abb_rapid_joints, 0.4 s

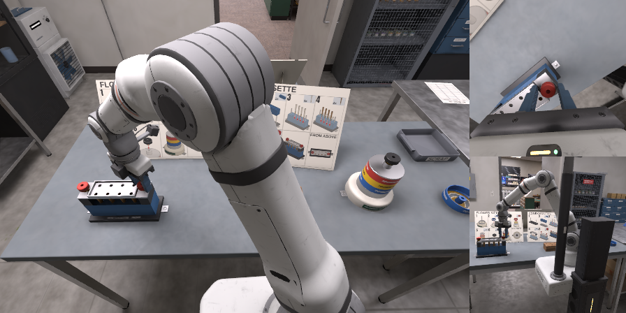R joints -48 26 102 0 52 -96, 411 389 144, 0 0 -100, -59 -81 0, 39. Torso joints 553. Base. Camera 3 145 684, 68 -4 -73, -6 -100 0
MoveAbsJ [-47.9,26.1,102.1,0.3,51.9,-96.4], vmax, fine, tool0;
g_MoveTo 38.9;
Set_torso [553.3];
Set_base [0.0,0.0,0.0];

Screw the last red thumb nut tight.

MoveAbsJ [-48.1,26.0,102.3,-0.1,51.8,-145.1], vmax, fine, tool0;
